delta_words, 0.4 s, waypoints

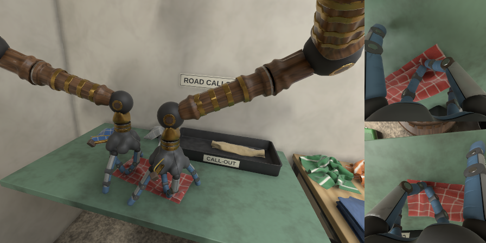R -23 461 502, 0 100 0, -45 0 90, 0, tips 0 -8 178, 128 0 171, 1 11 180, -120 0 175. L -203 461 610, 0 100 0, -95 0 30, 1, tips 0 12 177, 119 0 176, 0 -9 177, -124 0 174. Base. Camera 485, 2 36 93, 100 -6 0

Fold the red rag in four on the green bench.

R right 6 near 3 ccw 3 open 32t500482501i512500491m499515498r475500483 L left 7 down 1 away 2 cw 2 open 31t500514501i526500483m499483501r479500484 B500500500
